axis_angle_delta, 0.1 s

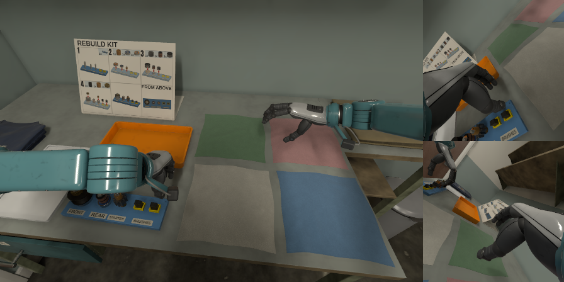R 642 -132 135, 13 55 -83, 27 78 56, 76, tips 15 1 124, 21 91 125, 4 93 125. L 427 161 106, 0 0 -100, -100 1 0, 43, tips 15 -18 124, 21 -76 125, 4 -76 125. Base. Head 7 45. Camera 159 10 541, 71 9 -70, 12 -99 0

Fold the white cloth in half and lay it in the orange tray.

right position: -1.1 0.2 -0.2; rotation: 0.01 0.50 -0.86 6.7; gripper: 5.5; thumb: 0.0 1.3 0.0; index: 0.0 -1.1 0.0; middle: 0.0 -1.2 0.0
left position: 0.4 -0.7 -0.2; gripper: 4.4; thumb: 0.0 0.1 0.0; index: 0.0 -0.1 0.0; middle: 0.0 -0.1 0.0
head: 0.1 0.0
